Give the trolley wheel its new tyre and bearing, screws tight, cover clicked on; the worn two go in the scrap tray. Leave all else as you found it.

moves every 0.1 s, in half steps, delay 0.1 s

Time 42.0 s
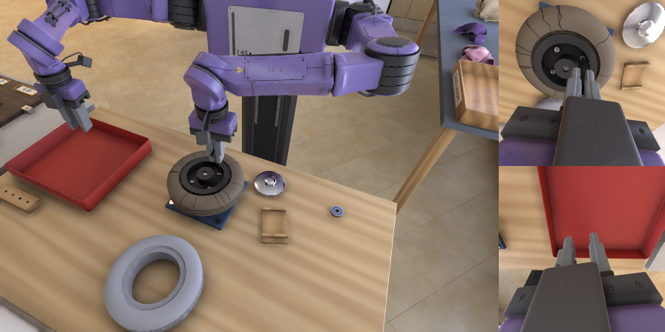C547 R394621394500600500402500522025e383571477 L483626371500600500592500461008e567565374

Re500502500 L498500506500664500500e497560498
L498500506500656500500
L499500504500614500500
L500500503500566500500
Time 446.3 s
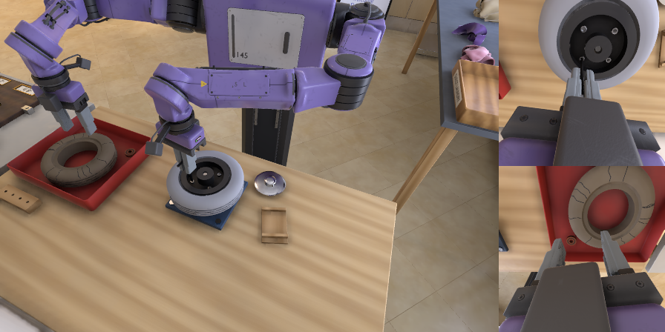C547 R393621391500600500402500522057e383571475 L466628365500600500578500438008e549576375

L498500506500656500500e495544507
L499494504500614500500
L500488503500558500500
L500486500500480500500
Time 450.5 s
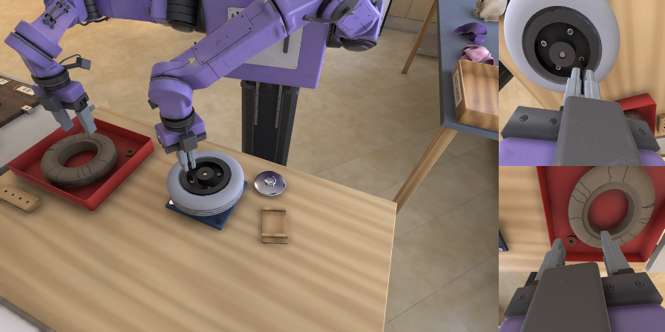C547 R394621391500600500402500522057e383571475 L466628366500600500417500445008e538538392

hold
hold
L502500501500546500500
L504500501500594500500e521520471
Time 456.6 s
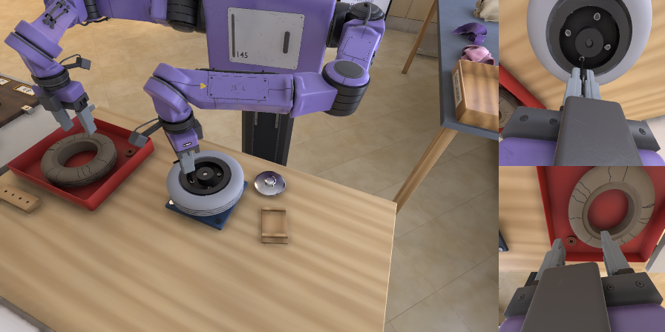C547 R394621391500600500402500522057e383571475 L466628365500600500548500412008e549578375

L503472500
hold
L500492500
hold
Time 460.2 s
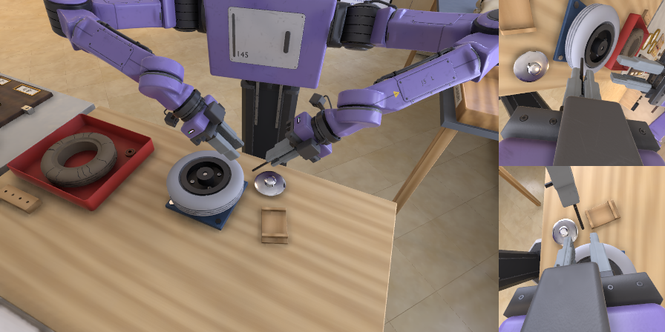C547 R499613364567574488479503402026e398563427 L515617362430571509430430511008e626558392

R526496494
hold
hold
hold
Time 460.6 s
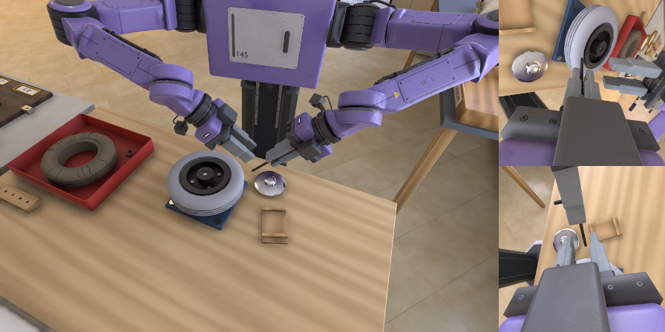C547 R504613363570571491487500401026e402565422 L515617362430571509430429510008e627559393

R525526496e516514482
R547550492e529522467
R555558492e535524461
R545544493e529516469
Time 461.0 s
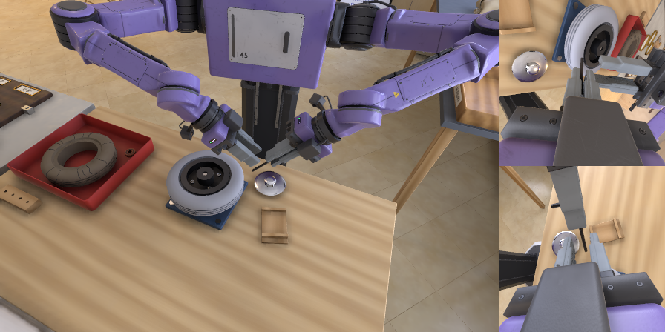C547 R508617362570571491487500401026e403567419 L515617362430571509430429510008e627559393

R527528497e518514481
Re509506491
hold
hold
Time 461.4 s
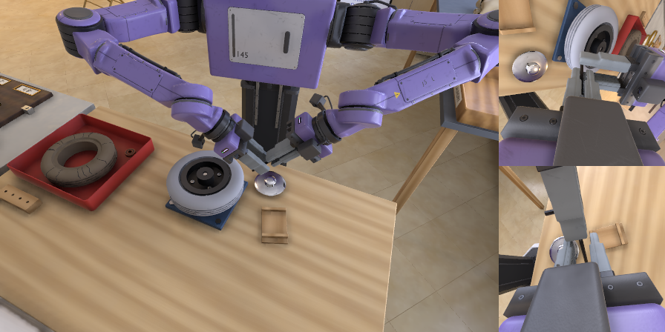C547 R513622361570571491487500401026e407569415 L515617362430571509430429510008e627559393

hold
R502500501500500500474
hold
hold
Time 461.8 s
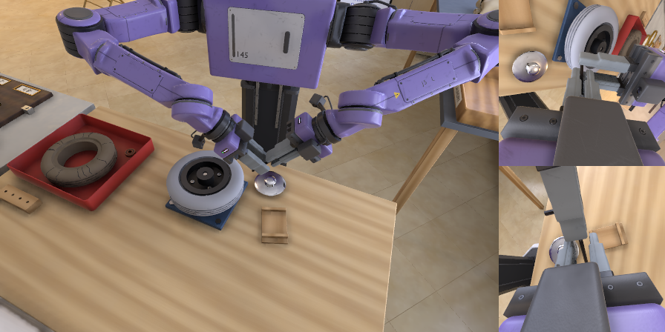C547 R513622361570571491487500401009e407569415 L515617362430571509430429510008e627559393

hold
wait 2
L500500500500500500517
hold
hold
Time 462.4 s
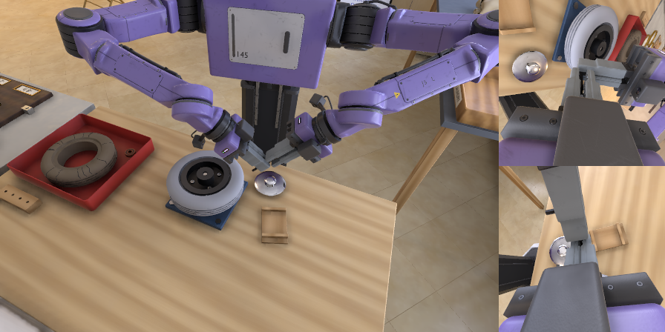C547 R513622362570571491487500401005e407569415 L515617362430571509430429510025e627559393

hold
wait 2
L532466496
L567436492
R500498500 L602420485
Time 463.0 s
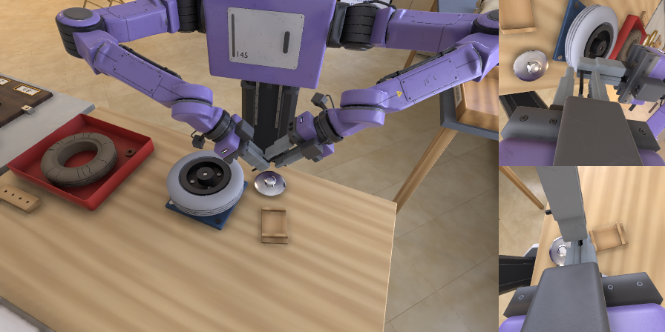C547 R513622361570571491487500401005e407569415 L517615362430571509430429510025e627559394

R501500498500506503500 L624428481
R505512486508534516500 L636446475
R507528473518566533500e565390471 L644464470
R508538464525592545500e611350462 L648474468
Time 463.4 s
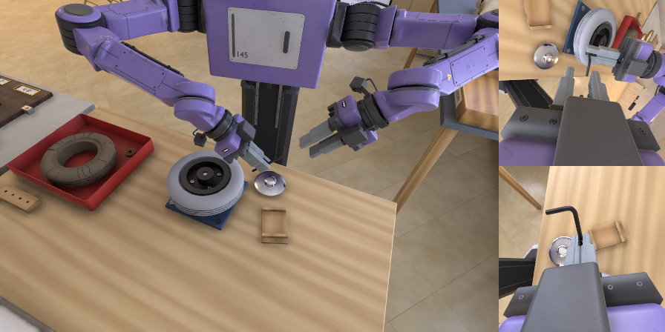C547 R513623361566574487478502402005e408567415 L535604359430571509430429510025e638563406

R506540460527606551500e651346461 L651480468
R501540461534610549500e672374466 L654484467
R500538463540614544500e674418470 L652484466
R501538468548614537500e661466470 L649484467
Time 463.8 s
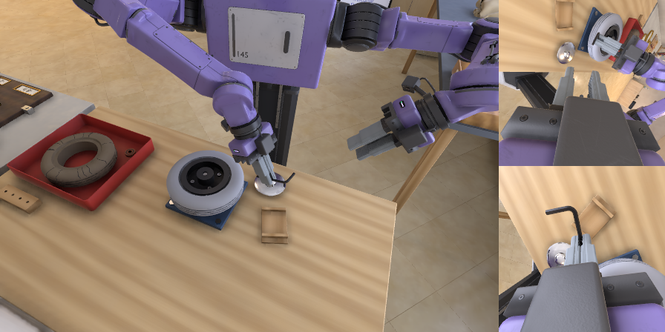C547 R515629355533591474430505429005e428546409 L559601354429570509430429510025e644571417

R507538473551612529500e645506469 L641484468
R514550480551604522500e627540468 L605490477
R517566487544590517500e608566466 L563494488
R513594492532562511500 L526498494
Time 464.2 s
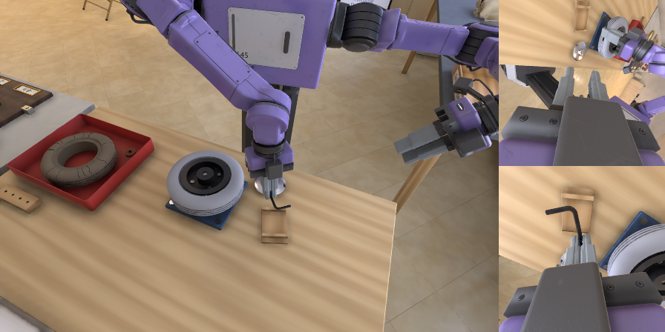C547 R515637350505599490402503482005e452543404 L579599349429570509430429510025e645575422

R507608497518536506500
R503588500
hold
R500520500
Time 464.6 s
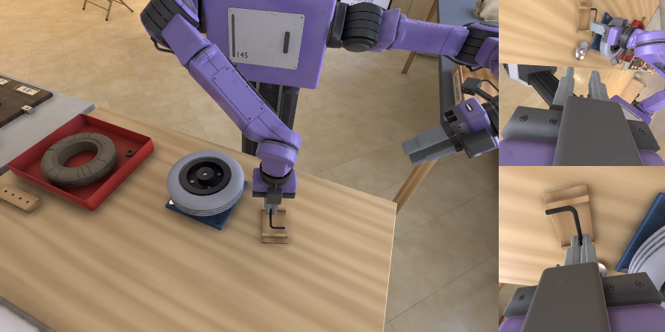C547 R517651350500600500400500504005e462555400 L581599349430571509430429510025e646575422

hold
hold
hold
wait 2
R500514503
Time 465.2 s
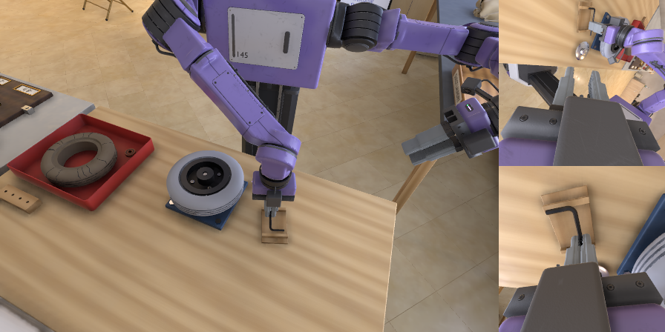C547 R517653350500600500400500504005e463557399 L581599349430571509430429510025e646575422

R499526504
R500532503
R499526502
R500516500
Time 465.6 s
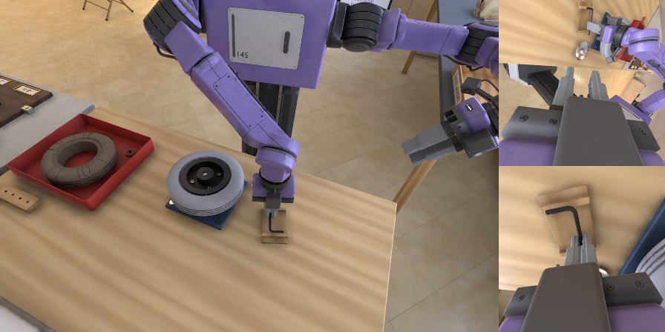C547 R517656350500600500400500504005e463558399 L581599349430571509430429510025e646575422

R500508500500500500525
hold
hold
hold
